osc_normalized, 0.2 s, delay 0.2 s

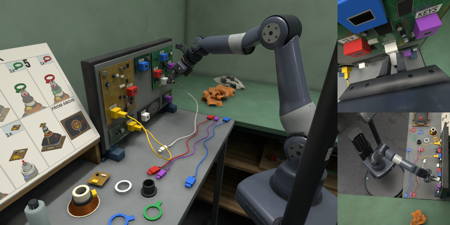R 641 225 210, 49 42 -76, 65 -76 0, 17. Camera -342 629 552, 84 -33 -44, -37 -93 0

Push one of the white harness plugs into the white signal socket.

[0.001, 0.004, 0.000, 0.000, 0.000, 0.001, 1.00]
